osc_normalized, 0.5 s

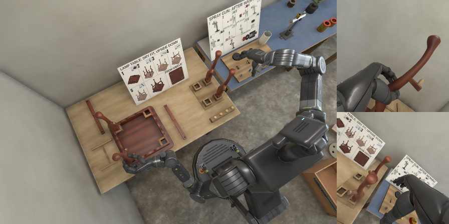R 469 -183 327, 0 0 -100, 100 0 0, 96, tips 15 -12 123, 21 106 124, 4 106 125, -13 107 122, -28 104 102. L 376 601 210, 82 56 -14, 53 -83 -19, 25, tips 14 -25 124, 24 -65 125, 6 -66 125, -10 -43 56, -22 -42 51. Base. Camera 218 447 1181, 27 -16 -95, -51 -86 0

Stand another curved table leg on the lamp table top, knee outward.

[-0.002, 0.000, 0.001, 0.000, 0.000, 0.000, -1.00, 0.000, 0.000, 0.000, 0.000, 0.000, 0.000, 0.000, 0.000, 0.000, 0.000, 0.000, 0.000, 0.000, 0.000, 0.000, -0.035, 0.037, -0.010, 0.000, 0.000, 0.000, 0.79, 0.000, 0.000, 0.000, 0.000, 0.000, 0.000, 0.000, 0.000, 0.000, 0.000, 0.000, 0.000, 0.000, 0.000, 0.000, 0.000, 0.000, 0.000]
